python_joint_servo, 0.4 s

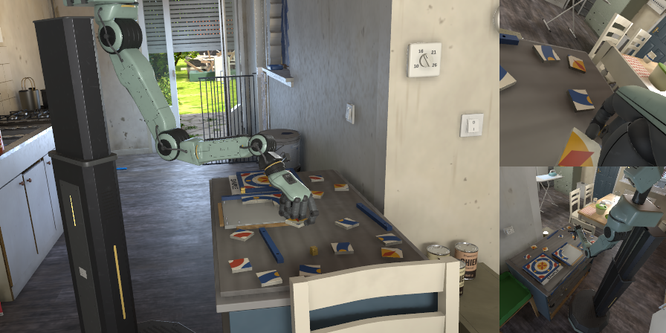R joints 75 21 79 -14 -65 22, 219 -631 67, -1 -1 -100, -10 -100 1, 31, tips 21 22 132, 21 91 133, 8 53 76, -14 51 68. Torso joints 787. Base. Camera -811 -1398 617, 70 65 -27, 67 -74 -5
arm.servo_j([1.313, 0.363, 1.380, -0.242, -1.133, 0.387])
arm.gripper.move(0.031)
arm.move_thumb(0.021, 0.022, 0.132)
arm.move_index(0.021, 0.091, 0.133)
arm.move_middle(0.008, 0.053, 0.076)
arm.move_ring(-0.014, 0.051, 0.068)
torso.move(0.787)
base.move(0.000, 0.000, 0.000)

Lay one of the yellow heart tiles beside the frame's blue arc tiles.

arm.servo_j([1.374, 0.279, 1.516, 0.143, -1.165, -0.235])
arm.gripper.move(0.016)
arm.move_thumb(0.021, 0.028, 0.131)
arm.move_index(0.022, 0.084, 0.132)
arm.move_middle(0.008, 0.054, 0.076)
